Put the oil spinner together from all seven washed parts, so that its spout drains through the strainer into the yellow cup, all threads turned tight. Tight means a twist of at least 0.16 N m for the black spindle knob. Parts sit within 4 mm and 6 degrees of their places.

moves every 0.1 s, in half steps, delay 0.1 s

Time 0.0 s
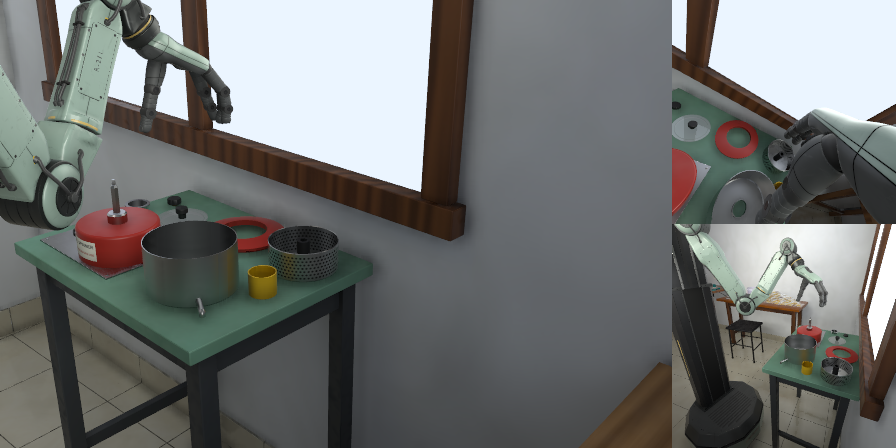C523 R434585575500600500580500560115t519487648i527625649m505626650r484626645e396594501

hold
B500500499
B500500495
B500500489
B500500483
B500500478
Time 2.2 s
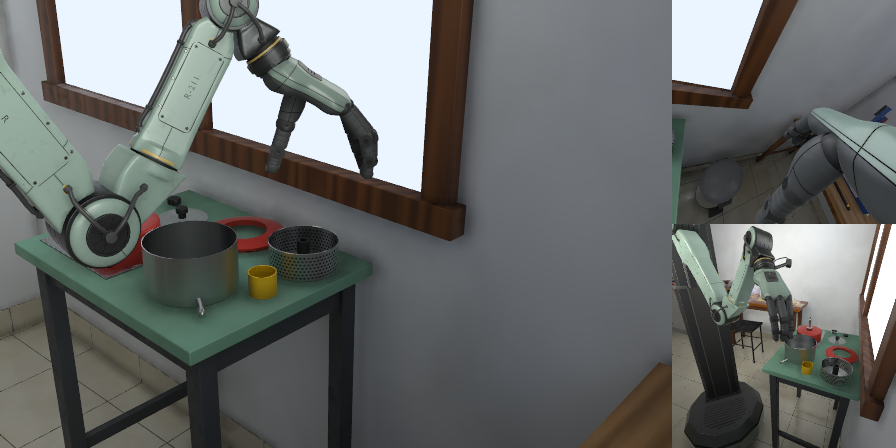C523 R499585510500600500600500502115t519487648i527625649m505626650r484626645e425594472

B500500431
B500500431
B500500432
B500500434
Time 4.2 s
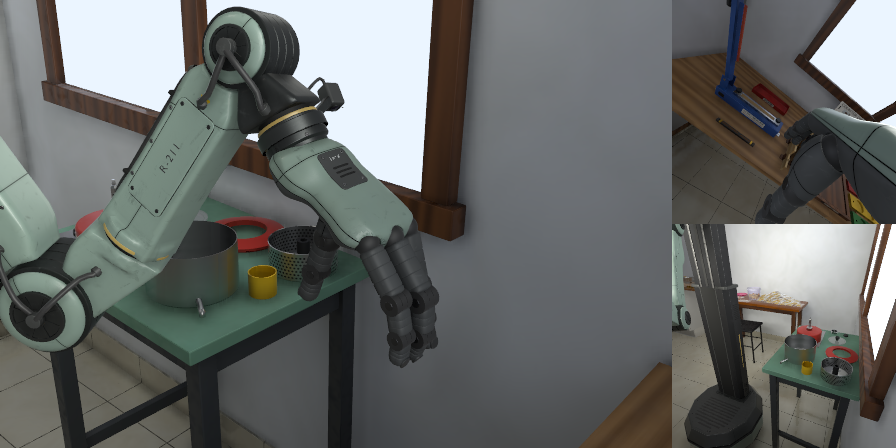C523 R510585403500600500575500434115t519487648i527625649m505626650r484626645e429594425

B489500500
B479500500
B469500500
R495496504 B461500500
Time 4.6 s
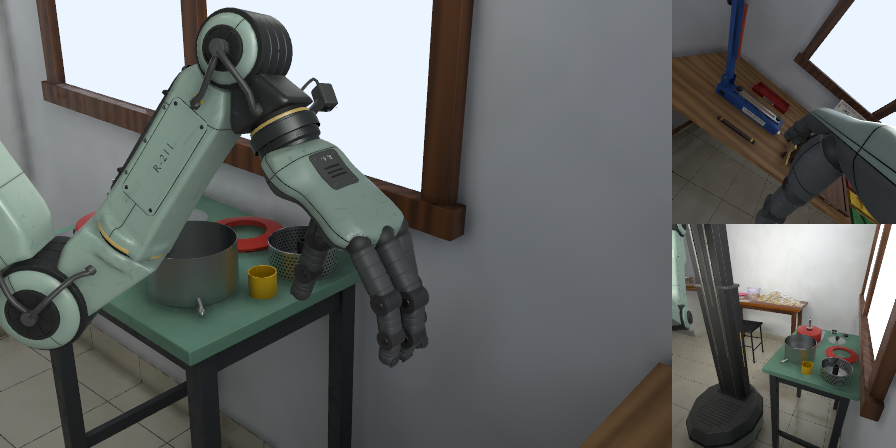C523 R507586405500600500575500433115t519487648i527625649m505626650r484626645e426594428

B453500500
B448500500
B444500500
B441500499
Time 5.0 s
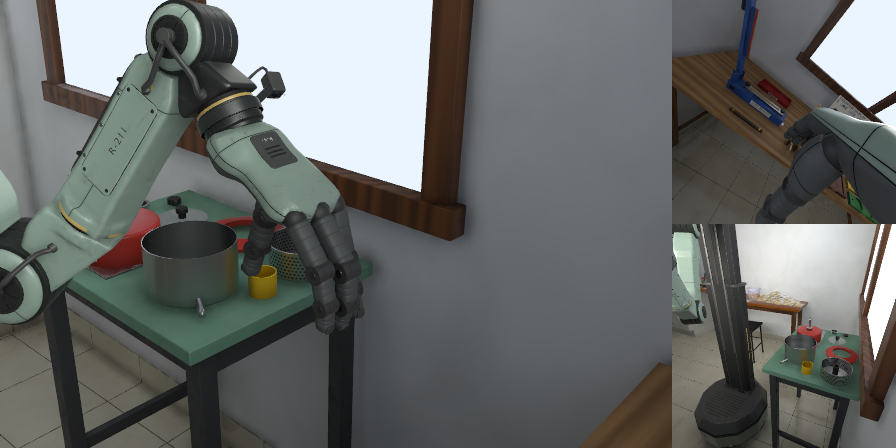C523 R494585417500600500575500433115t519487648i527625649m505626650r484626645e411594441

B441500499
B442500499
B445500500
B449500500
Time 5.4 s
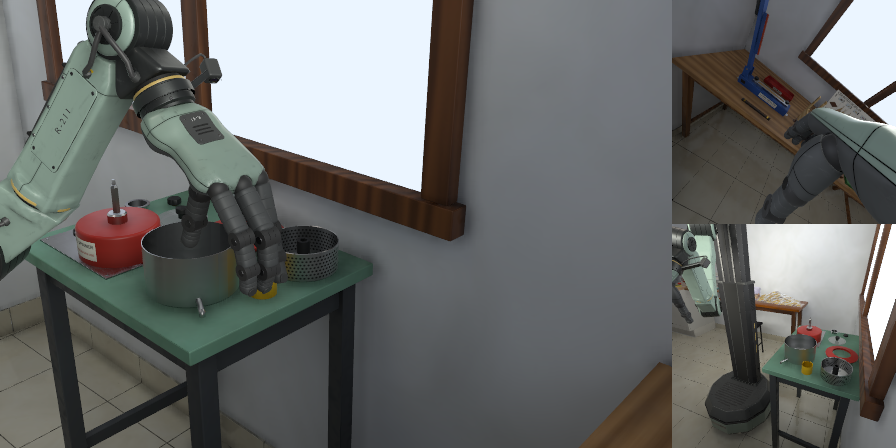C523 R472585436500600500574500433115t519487648i527625649m505626650r484626645e392594458

B455500499
B463500499
B472500500
B481500500
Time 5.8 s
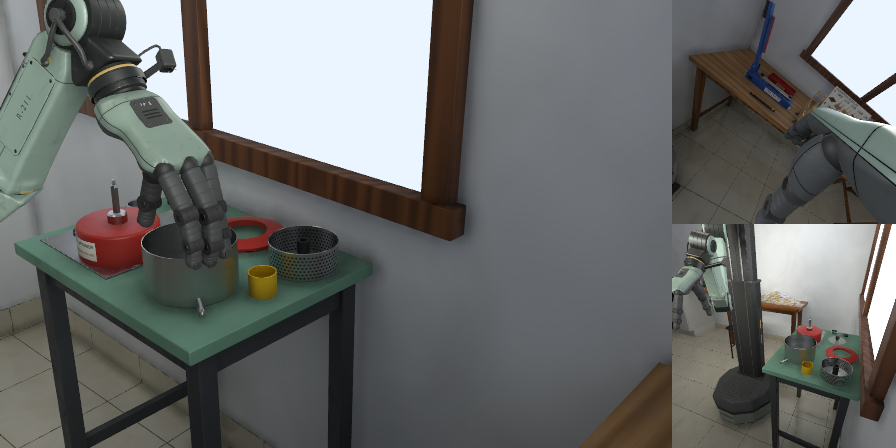C523 R457585449500600500574500433115t519487648i527625649m505626650r484626645e377594471

B490500500
B498500502
B501500506
B501500512
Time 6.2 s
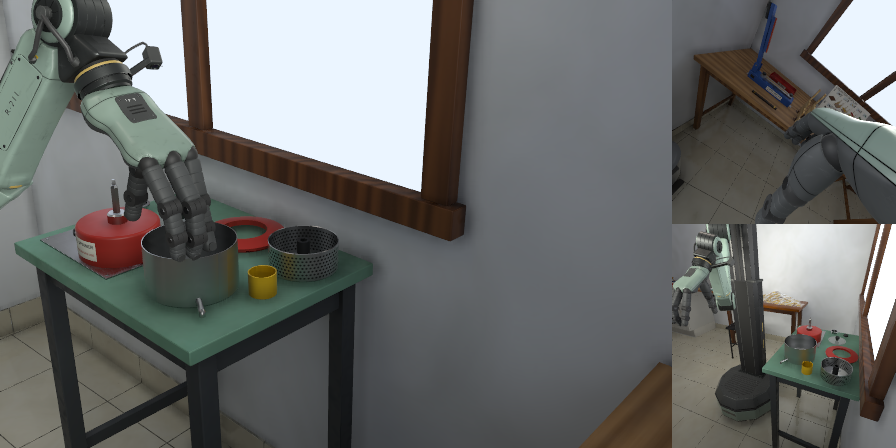C523 R453585453500600500574500433115t519487648i527625649m505626650r484626645e373594475

B500500518
B500500524
B500500529
R501500502 B500500534
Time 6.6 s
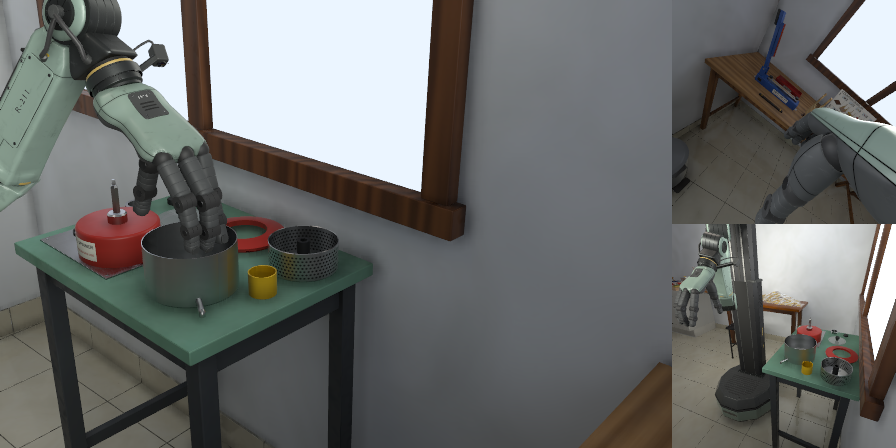C523 R455585458500600500577500436115t519487648i527625649m505626650r484626645e374594478

B500500538
B500500543
B500500547
B500500551
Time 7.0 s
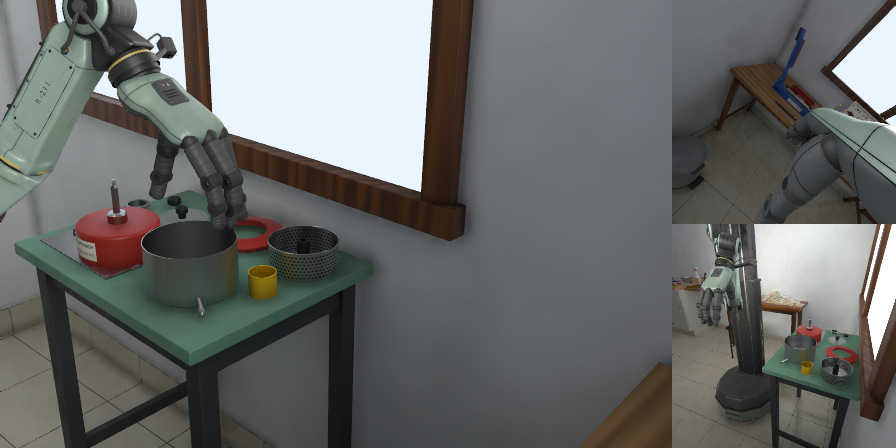C523 R458585477500600500584500446115t519487648i527625649m505626650r484626645e375594486

B500500555
R500500500 B500500559
R500500502 B500500561
B500500563
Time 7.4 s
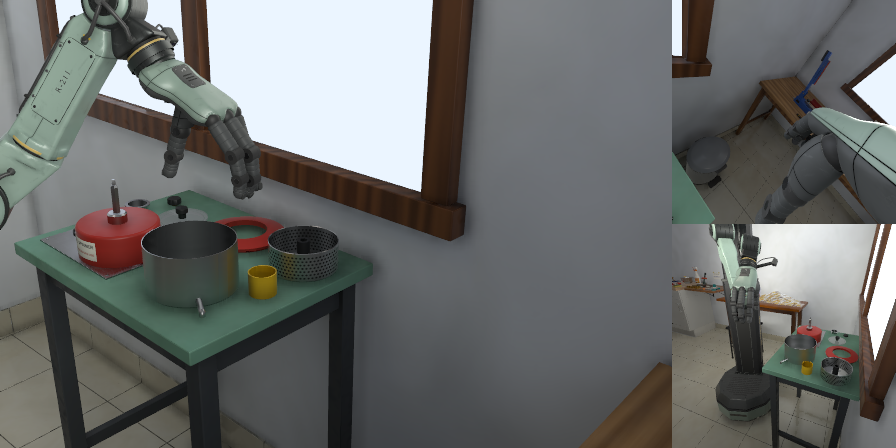C523 R459585502500600500592500461115t519487648i527625649m505626650r484626645e376594497

B500500566
B500500568
B500500569
B500500569
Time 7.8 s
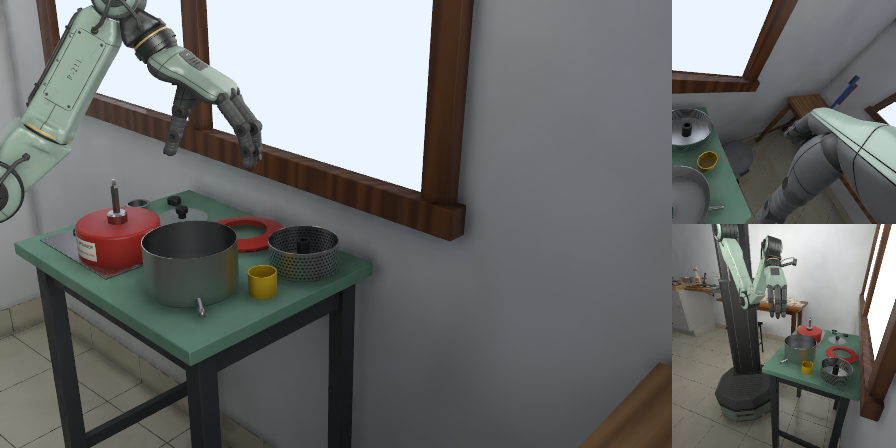C523 R454585532500600500598500481115t519487648i527625649m505626650r484626645e373594510

B500500569
B500500569
B500500568
B500500567
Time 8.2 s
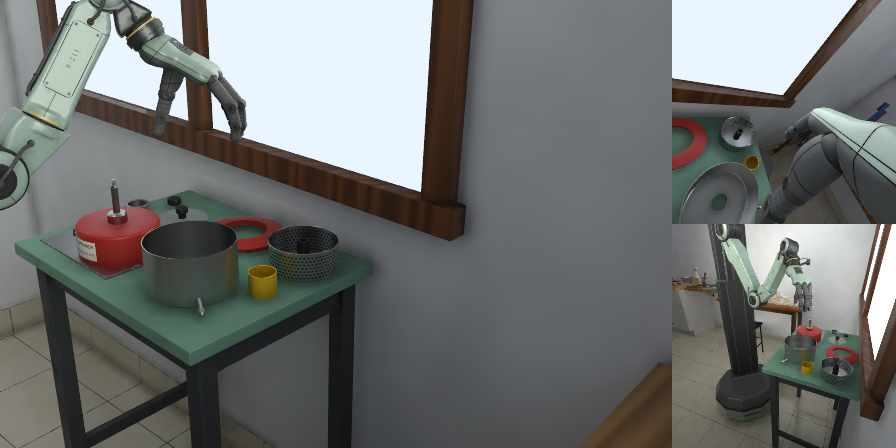C523 R442585562500600500600500502115t519487648i527625649m505626650r484626645e368594523

B500500566
B500500563
B500500561
B500500558
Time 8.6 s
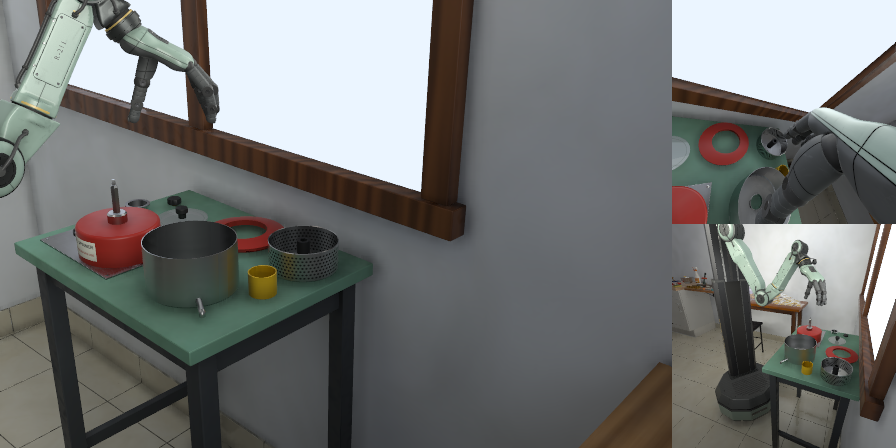C523 R426585587500600500598500522115t519487648i527625649m505626650r484626645e361594534

B500500555
B500500551
B500500547
R501500499 B500500543
